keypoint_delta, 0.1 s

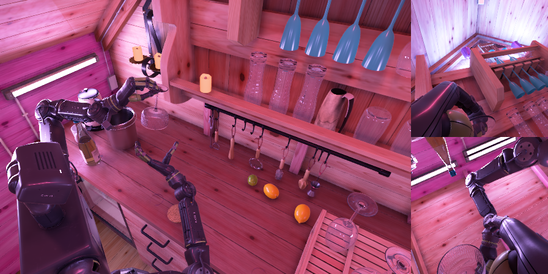R -188 670 738, -4 -60 80, -99 -8 -11, 96, tips 15 -27 114, 21 120 115, 4 121 116, -12 122 112, -28 118 91. L -180 473 800, 94 17 28, -17 99 -4, 0, tips 13 -43 123, 20 -55 125, 6 -54 125, -10 -43 56, -22 -42 51. Camera 1001, 0 66 75, 100 0 0

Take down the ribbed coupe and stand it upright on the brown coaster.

R499496502501504501501501502t500505503i500496503m500496503r500495504l500497503 L500499500t504470484i500518491m499514492r500501500l500500500
